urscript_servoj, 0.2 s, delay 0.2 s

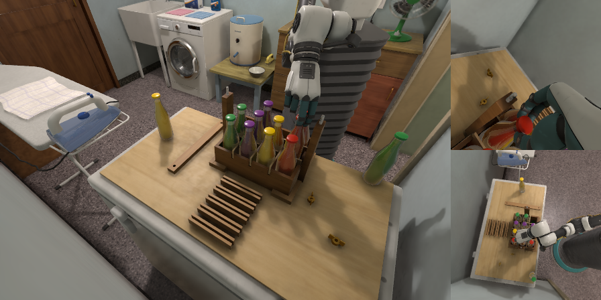R joints 36 13 93 5 -90 9, 589 -332 1077, 3 -2 -100, 98 -19 3, 17, tips 15 29 124, 24 62 125, 5 61 125, -10 43 56, -22 42 51. Torso joints 448. Base. Camera 1053 -531 1425, -71 -1 -70, 2 100 -3
servoj([0.6319, 0.2223, 1.6148, 0.0883, -1.5742, 0.1509])
rq_move(209)
set_thumb([0.015, 0.029, 0.124])
set_index([0.024, 0.062, 0.125])
set_middle([0.005, 0.061, 0.125])
set_ring([-0.010, 0.043, 0.056])
set_little([-0.022, 0.042, 0.051])
set_torso([0.448])
set_base([0.000, 0.000, 0.0000])

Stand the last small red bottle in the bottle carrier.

servoj([0.5885, 0.2165, 1.5945, 0.0804, -1.5059, 0.1545])
rq_move(249)
set_thumb([0.016, 0.046, 0.119])
set_index([0.022, 0.053, 0.123])
set_middle([0.005, 0.050, 0.119])
set_ring([-0.010, 0.042, 0.056])
